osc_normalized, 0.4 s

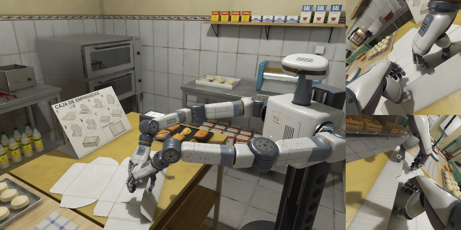R 746 -162 898, 2 1 -100, 67 74 3, 49, tips 15 15 124, 21 79 125, 4 79 125, -12 80 122, -27 82 109. L 783 -50 933, 6 -3 -100, -84 53 -7, 47, tips 16 -17 124, 21 -79 125, 4 -79 125, -12 -80 122, -27 -82 109. Base. Camera 998 719 1568, -38 -84 -38, -91 41 1

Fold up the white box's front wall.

[0.000, 0.000, 0.000, 0.000, 0.000, 0.000, -0.04, 0.000, 0.000, 0.000, 0.000, 0.000, 0.000, 0.000, 0.000, 0.000, 0.000, 0.000, 0.000, 0.000, 0.000, 0.000, -0.024, 0.016, 0.024, -0.023, -0.027, -0.002, 0.29, -0.024, 0.043, 0.004, 0.000, 0.073, -0.001, 0.000, 0.075, 0.000, 0.000, 0.074, 0.000, 0.000, 0.068, 0.000, 0.000, 0.000, 0.000]
